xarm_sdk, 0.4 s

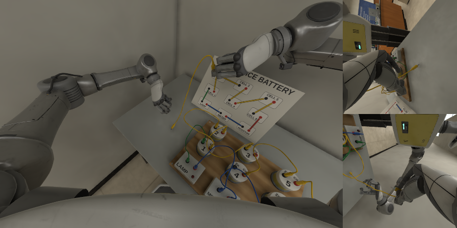R 486 -124 380, 49 69 -53, -82 58 0, 0, tips 18 41 122, 19 62 123, 7 48 71, -11 45 64. L 528 23 124, -4 -66 -75, 99 -10 4, 13, tips 16 -30 122, 18 -71 124, 7 -47 80, -11 -43 71. Base. Camera 129 1 618, 59 2 -81, 4 -100 0
right.set_servo_cartesian([485.7, -123.5, 379.7, 179.8, 57.9, -125.4])
right.set_gripper_position(0)
right.move_thumb(18.0, 40.7, 122.2)
right.move_index(19.0, 62.1, 123.5)
right.move_middle(6.6, 47.6, 71.1)
right.move_ring(-10.9, 44.8, 63.9)
left.set_servo_cartesian([527.5, 22.8, 124.3, 177.0, 41.5, 82.1])
left.set_gripper_position(104)
left.move_thumb(16.3, -30.1, 122.0)
left.move_index(18.2, -70.8, 123.6)
left.move_middle(7.1, -47.2, 80.2)
left.move_ring(-10.6, -43.3, 71.4)
base.move(0.0, 0.0, 0.0)

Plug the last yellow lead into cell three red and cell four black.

right.set_servo_cartesian([485.7, -123.4, 379.8, 179.8, 57.9, -125.4])
right.move_thumb(17.0, 43.7, 121.2)
right.move_index(19.2, 59.5, 123.0)
right.move_middle(6.6, 47.7, 71.3)
right.move_ring(-10.9, 44.8, 64.0)
left.set_servo_cartesian([492.7, 36.3, 113.1, 195.4, 37.3, 94.0])
left.set_gripper_position(105)
left.move_thumb(16.6, -29.9, 122.1)
left.move_middle(7.1, -47.2, 80.3)
left.move_ring(-10.6, -43.3, 71.5)
base.move(-0.2, 0.0, 0.0)
